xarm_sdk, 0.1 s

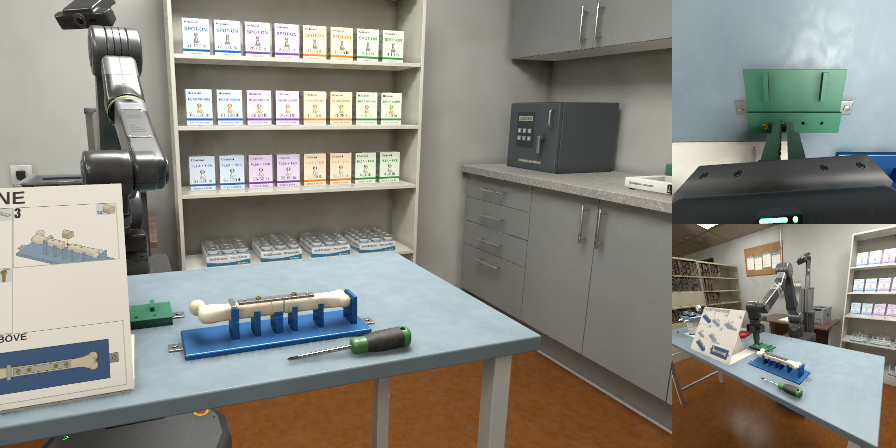R 584 6 898, 1 0 -100, -7 100 0, 8. Base. Camera 1522 51 1227, -91 35 -21, 36 93 1
arm.set_servo_cartesian([584.0, 5.6, 898.0, -179.8, 0.4, -176.2])
arm.set_gripper_position(61)
base.move(0.0, 0.0, 0.0)

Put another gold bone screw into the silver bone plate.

arm.set_servo_cartesian([573.3, 6.0, 921.4, -180.2, 0.0, -166.2])
arm.set_gripper_position(0)
base.move(0.0, 0.1, 0.0)
